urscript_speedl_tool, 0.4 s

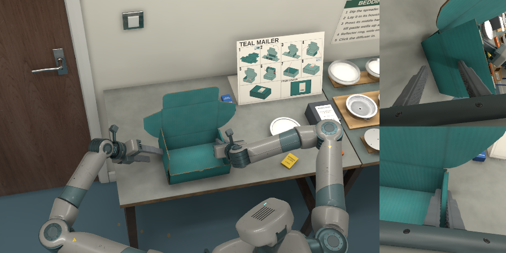R 209 1580 1175, -19 64 75, 97 0 24, 9. L -67 1525 1054, 70 63 34, 67 -74 -2, 67. Base. Camera 1623, 4 78 62, 100 -5 0

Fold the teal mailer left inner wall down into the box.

speedl(in_tool([0.000, 0.000, 0.000, 0.00, 0.00, 0.00]), a=5) # right
rq_move(245) # right
speedl(in_tool([-0.010, 0.033, 0.098, 0.77, 0.16, 0.16]), a=5) # left
rq_move(129) # left
set_base([0.000, 0.000, 0.000])
